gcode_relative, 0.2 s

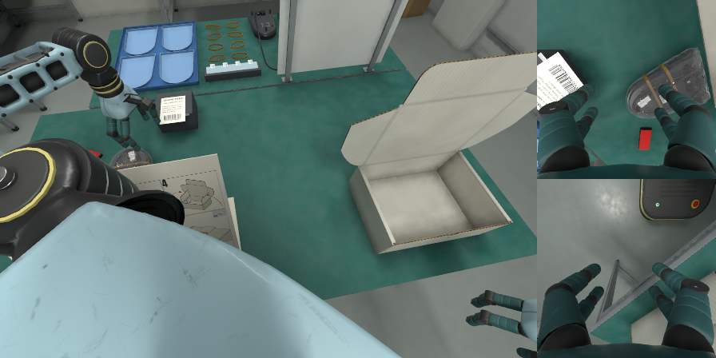R 330 -323 97, 0 0 -100, 0 100 0, 67, tips 18 -41 131, 19 42 132, -19 41 131, -19 -41 131. L 255 564 122, 0 -1 -100, -95 -30 0, 82, tips 19 49 131, 19 -49 131, -19 -50 131, -19 49 131. Base. Head 35 60. Camera 106 39 598, 41 29 -87, 57 -82 0

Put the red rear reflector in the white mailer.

T1 G91 G1 X0.0 Y0.3 Z0.1 A0.0 B0.0 C0.0 S67.0
T2 G91 G1 X-26.5 Y40.2 Z-5.2 A0.0 B0.0 C0.0 S82.6
